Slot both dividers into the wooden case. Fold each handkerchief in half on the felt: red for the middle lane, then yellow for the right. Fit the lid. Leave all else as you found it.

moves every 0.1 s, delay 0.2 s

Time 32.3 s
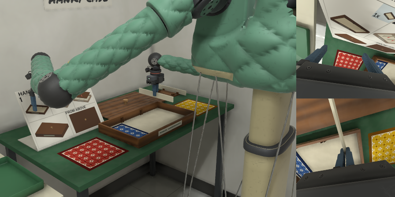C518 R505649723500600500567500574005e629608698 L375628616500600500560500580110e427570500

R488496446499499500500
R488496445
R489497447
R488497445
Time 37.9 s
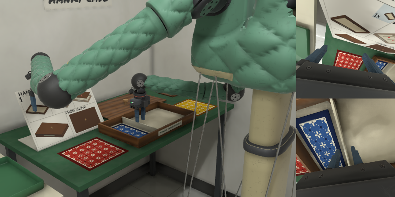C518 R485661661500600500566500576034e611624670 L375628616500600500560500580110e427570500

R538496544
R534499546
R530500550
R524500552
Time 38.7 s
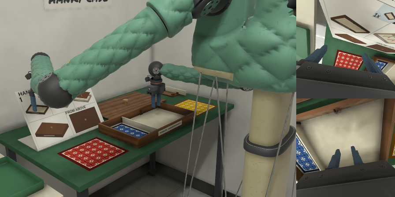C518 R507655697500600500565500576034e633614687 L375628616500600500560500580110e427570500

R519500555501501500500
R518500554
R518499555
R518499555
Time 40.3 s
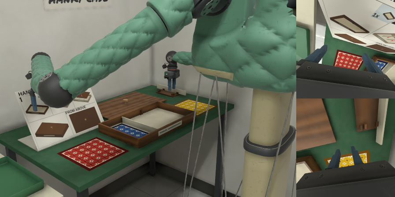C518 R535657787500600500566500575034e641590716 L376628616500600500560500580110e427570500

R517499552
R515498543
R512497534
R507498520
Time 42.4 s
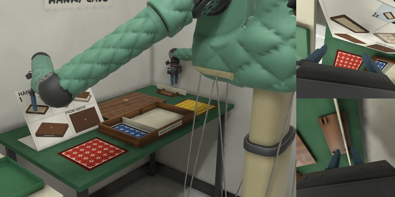C518 R540660823500600500567501574034e620581727 L376628616500600500560500580110e427570500

R498522501
R500517499
R501509498
hold
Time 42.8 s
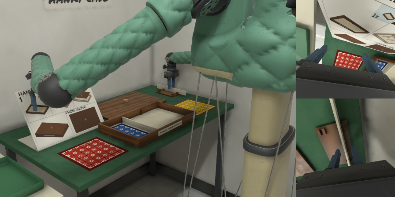C518 R536669828500600500568500573034e608581727 L376628617500600500561500580110e427570499

hold
R501498498500500500466
hold
hold
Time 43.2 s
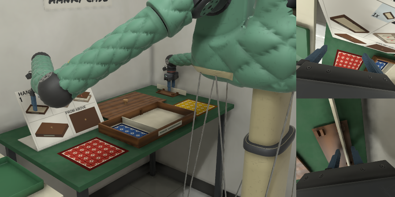C518 R536672827500600500568500573034e607581727 L376628616500600500560500580110e427570499

hold
hold
hold
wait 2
R501496498
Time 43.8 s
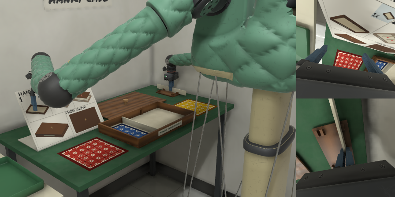C518 R536672827500600500568500573005e607581727 L376628616500600500560500580110e427570499

hold
hold
hold
R501486498
R501473498
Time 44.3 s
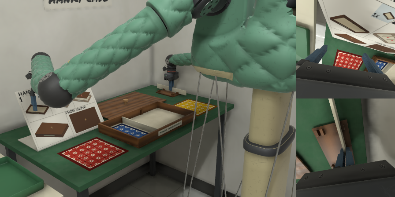C518 R536672827500600500568500573005e607581727 L376628616500600500560500580110e427570499

R500461494
R498457486
R496465471
R494478456
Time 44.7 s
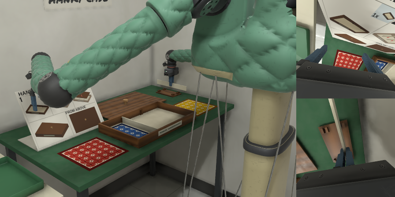C518 R536661826500600501568499573005e613581727 L376628617500600500560500580110e427570499

R493489445e524512487
R492493443
R491496443
R491497443499499501500
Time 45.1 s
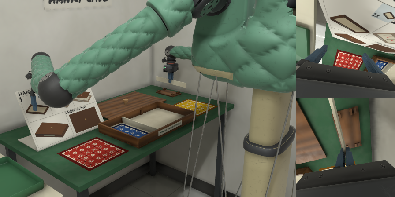C518 R534653809500600501568499573005e626584724 L376627616500600500560500580110e427570499

R492496442
R492496443
R492496443
R491496442
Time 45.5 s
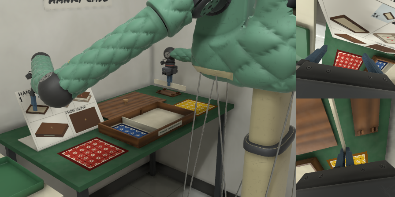C518 R530651786499600501568500574005e637589717 L376628616500600500560500580110e427570500

R492495443
R492496443499499499500
R492496443
R491496443
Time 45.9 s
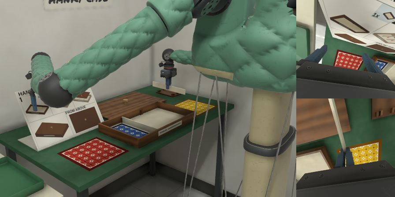C518 R527650763500600501568500574005e643593711 L376628616500600500560500580110e427570500

R492497442
R492496444
R493496445500499500500
R492496444
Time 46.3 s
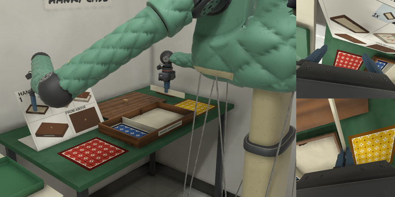C518 R524649743500600500567500574005e645598705 L376628616500600500560500580110e427570500

R492496444
R492496444
R492496444
R492496444
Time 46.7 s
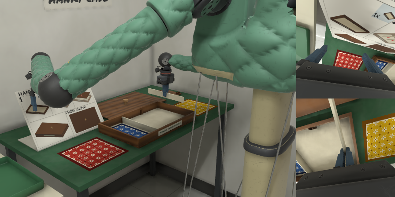C518 R520648717500600501566500575005e646603698 L376628616500600500560500580110e427570500

R493496445
R493496449500499500500
R495496458
R497497471
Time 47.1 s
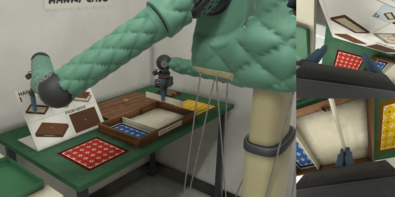C518 R517647695500600500566500575005e643609691 L375628616500600500560500580110e427570500

R499498485
R500499495
hold
hold
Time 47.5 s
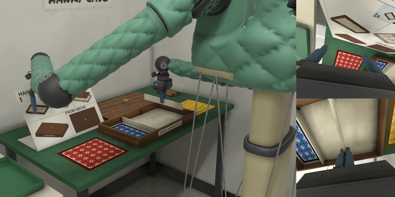C518 R516646684500600501566499575005e640613686 L375628616500600500560500580110e427570500

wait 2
R502500500
R503500501
R502500502
hold
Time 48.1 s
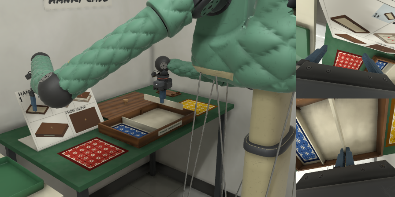C518 R516646684500600500566499575005e640613686 L375628616500600500560500580110e427570500

hold
hold
R498505502499500500500
R495511505498500499500
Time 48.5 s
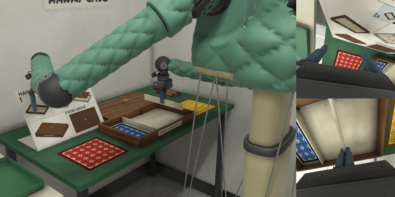C518 R516646685500600500566499575005e641613686 L375628616500600500560500580110e427570500

R492517507498500498500
R490518508498500498500
R491516507498500498500
R494513506498500499500
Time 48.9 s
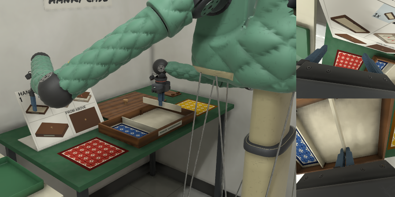C518 R513652687503600498566500575005e638613686 L375628616500600500560500580110e427570500

R498512504
R500512502
R500510501
R498508502
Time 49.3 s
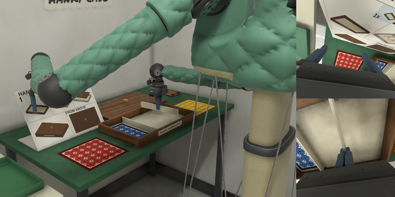C518 R510657689504600496566500575005e634614685 L375628616500600500560500580110e427570500

R498508502501500501500
R500509501502500502500
R501511500502500503500
R502513500502500503500
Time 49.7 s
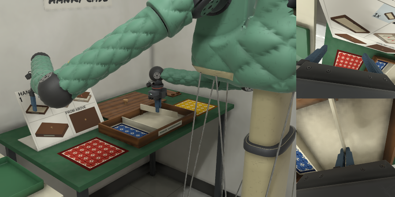C518 R510662690504600496566500575005e634615685 L375628616500600500560500580110e427570500

R502516500502500502500
R502518499
R501515500
R501510500500500501500
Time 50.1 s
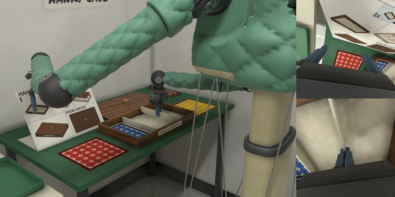C518 R510668690500600500566500575005e636615683 L375628616500600500560500580110e427570500

R501505500
hold
hold
hold
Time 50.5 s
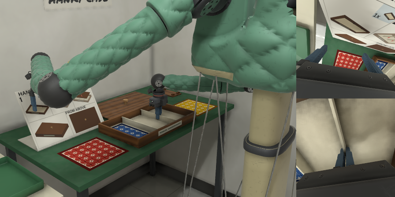C518 R510672690500600500566501575005e637616682 L375628616500600500560500580110e427570500

R501501499500500500525
hold
hold
hold
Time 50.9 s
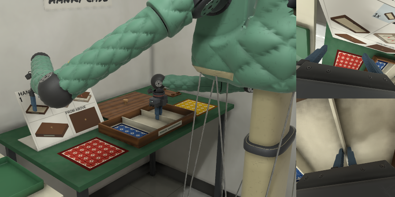C518 R510672690500600500566500575013e636616682 L375628616500600500560500580110e427570500

R502496501
R502486501
R501474500 L502498499
R496462496 L506500496
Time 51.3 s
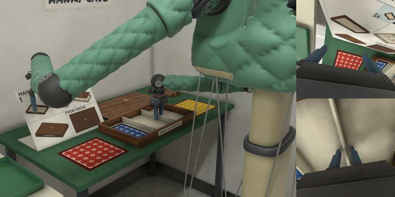C518 R510672690500600500566500575030e637616682 L375628616500600500560500580110e427570500

R489459491 L512503491
R476468481 L524509481500501500500
R465482471 L534515470
R459493466 L540518464500501500500
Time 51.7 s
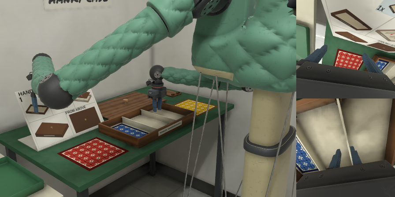C518 R508659688499600500566501575030e634615684 L377628614500600500560500580110e427570498

R457497465 L542518463
R457499466 L543518464500501500500
R456499465 L543518464500501500497
R456500466 L542518467e513496467
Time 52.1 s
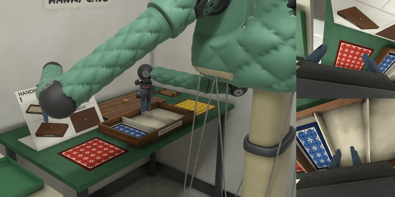C518 R490655674500600500566500575030e617620678 L394636600500600500562500579110e433572482

R456500465 L542517469500501500492
R456500465 L540516473
R455500464e449500481 L540516476500501499492
R456500465 L536515481500501499500
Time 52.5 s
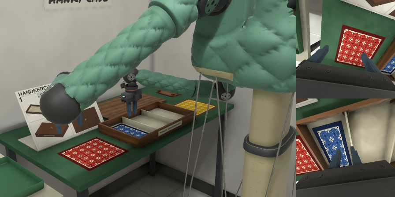C518 R471655659500600500566500575030e598623670 L411644586499600500563500578102e439570466

R455501465500499501503 L536514485500501499488
R455503465 L534513489500501500500
R456503465 L532512492500501500487
R457503465 L531511496
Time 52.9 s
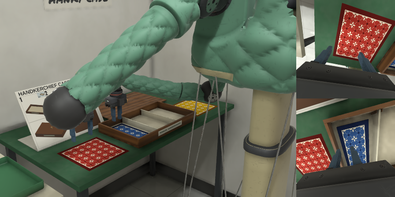C518 R455656646500600500565500576030e579623662 L424650580500600500564499577082e445570458

R456503465 L530510498499500500485
R457504465 L529509501
R456503465e451482476 L528510502500501500487
R456503465 L529510502
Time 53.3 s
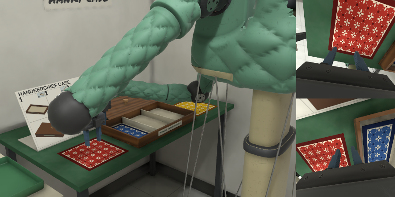C518 R434659630500600500565500576033e561619651 L437656577500600500564500577054e448572455

R459503468 L527508502500501500494
R467502473 L522507502
R478501482 L515504501
R489499491 L509501501
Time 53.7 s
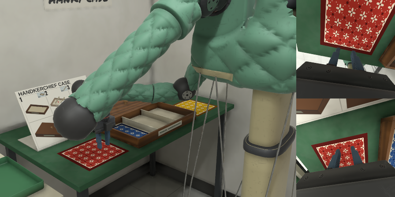C518 R416661616500600500565500576033e543613641 L448660578500600500565500576035e452576456

L505499501
hold
hold
hold
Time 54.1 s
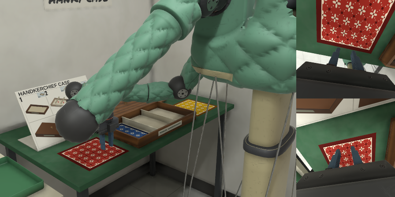C518 R412661612500600500565500576033e537609636 L451662578500600500565500576035e453578456

hold
L501498499
hold
hold
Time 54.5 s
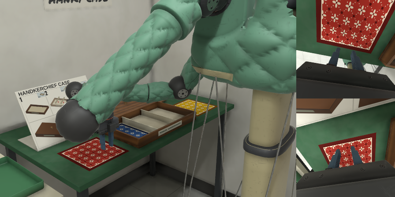C518 R412661612500600500565501576033e537610636 L451661578500600500565500576035e453578456

hold
R502510501 L502509501
R502521501 L503521501
R503528501e492494504 L503528501
R502527501e490491511 L503528501
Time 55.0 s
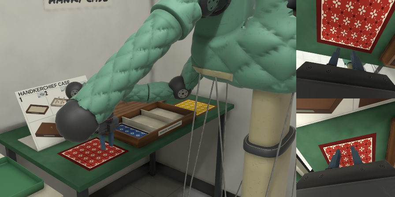C518 R412663612499600500565501576033e537610636 L451663578500600500565500576035e453578456

R502523503501501500500e490492508 L502523501
R501517502 L502517501
R502509500500500500500 L501509501
R502503500 L501503500
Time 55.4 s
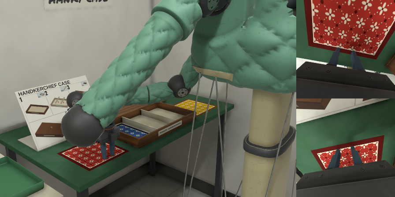C518 R412673613500600500565500576033e536608639 L452673579500600500565500576035e456583459

hold
R502501500
R502501500500500500494 L501501500500500500492
hold
